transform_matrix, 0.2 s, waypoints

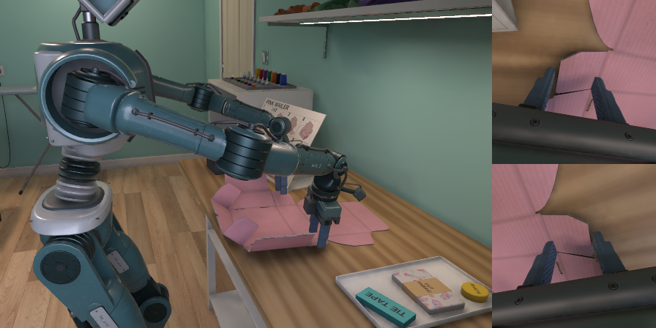R 554 -165 41, -1 18 -98, 0 -98 -18, 50. L 555 163 41, 0 -17 -99, -1 -99 17, 50. Base. Camera 182 -1023 530, 20 93 -31, 98 -20 1
right matrix: 1.000 -0.003 -0.014 0.554 0.000 -0.984 0.177 -0.165 -0.015 -0.176 -0.984 0.041; gripper: 0.050
left matrix: 1.000 -0.008 0.000 0.555 -0.008 -0.985 -0.170 0.163 0.002 0.170 -0.985 0.041; gripper: 0.050
base: 0.000 0.000 0.000

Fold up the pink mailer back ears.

right matrix: 1.000 -0.002 -0.012 0.554 0.002 -0.963 0.270 -0.173 -0.012 -0.270 -0.963 0.025
left matrix: 1.000 -0.008 0.003 0.554 -0.007 -0.966 -0.260 0.170 0.005 0.260 -0.966 0.024
